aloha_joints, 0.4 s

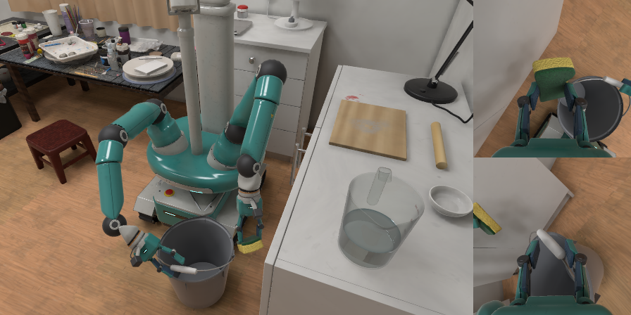R joints -16 74 65 51 46 121, 573 179 329, -5 82 -57, 58 -44 -68, 46. L joints 19 9 125 -56 24 58, 445 386 430, 36 17 -92, 53 -85 5, 46. Torso joints 20. Camera 1038 575 1254, -72 -29 -63, -37 93 0
[0.330, 0.165, 2.183, -0.980, 0.414, 1.006, 0.48, -0.276, 1.291, 1.140, 0.895, 0.806, 2.106, 0.48, 0.020]

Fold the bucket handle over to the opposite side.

[0.331, 0.164, 2.184, -0.981, 0.414, 1.007, 0.47, -0.305, 1.116, 1.390, 0.935, 0.787, 1.653, 0.48, 0.020]
